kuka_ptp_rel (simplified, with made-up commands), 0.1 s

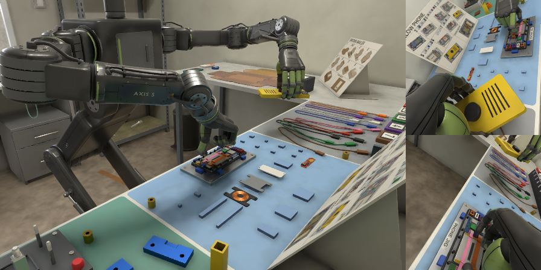R joints 90 46 -100 100 112 -50 -33, 453 -103 44, -9 2 -100, 21 98 0, 35, tips 15 12 111, 15 82 112, 7 43 75, -10 40 66, -22 39 59. L joints 88 56 -77 90 105 -68 -26, 525 230 145, -3 -1 -100, -53 85 0, 67, tips 15 -7 124, 21 -90 125, 4 -90 125, -12 -90 121, -27 -85 109. Torso joints 330. Base. Camera 784 -699 388, -48 78 -40, 85 52 1

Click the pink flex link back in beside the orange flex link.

R: PTP_REL {A1 0.21, A2 0.02, A3 0.26, A4 -0.17, A5 0.25, A6 -0.43, A7 -0.07}
R: GRIP(28.7)
R: SET_thumb({thumb_x -0.1, thumb_y 0.1, thumb_z 2.9})
R: SET_index({index_x -1.0, index_y 4.0, index_z 4.0})
L: GRIP(52.3)
